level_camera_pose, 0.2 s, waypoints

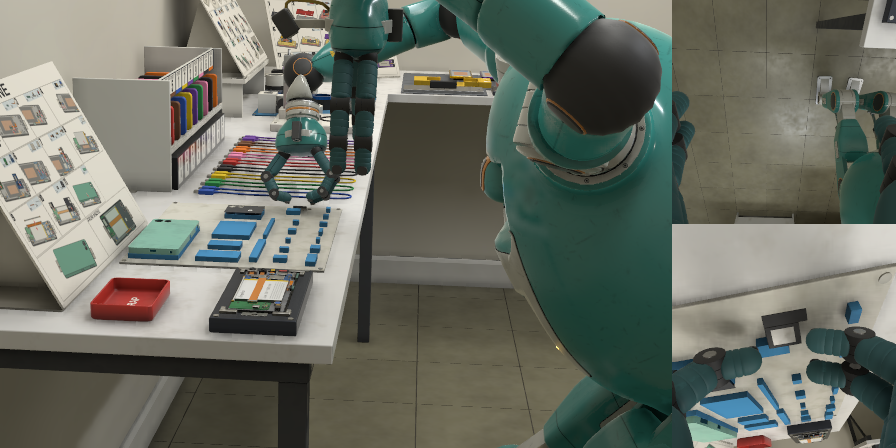R -54 470 1862, -1 89 -46, 98 -8 -18, 28, tips 0 -23 130, 12 22 131, -12 22 131. L 24 213 1088, 0 100 0, 9 0 100, 126, tips 0 75 145, 12 -74 147, -12 -74 147. Base. Camera 1251, 1 26 96, 100 -2 0
R487618716499589454598492482028t500500500i500500500m500500500 L506553522500600500509500600126t500500500i500500500m500500500 B500500500

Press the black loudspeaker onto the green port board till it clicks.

R487618715499589454598492482028 B499500500
